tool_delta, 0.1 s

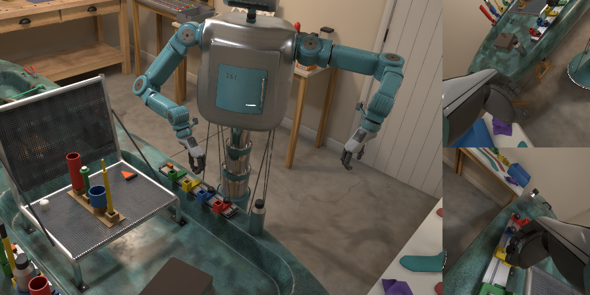R -38 992 1327, 0 100 0, 62 0 -79, 20, tips 15 27 124, 24 63 125, 6 63 125. L 520 818 1187, 25 95 19, 76 -31 58, 40, tips 15 -19 124, 24 -74 125, 6 -74 126. Base. Camera 1066, 4 55 83, 100 -6 0

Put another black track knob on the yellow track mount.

R500508513500500502485t501510498i499495499m500495498 L500500500500500500499t500499500i500500500m500501500 B500500500
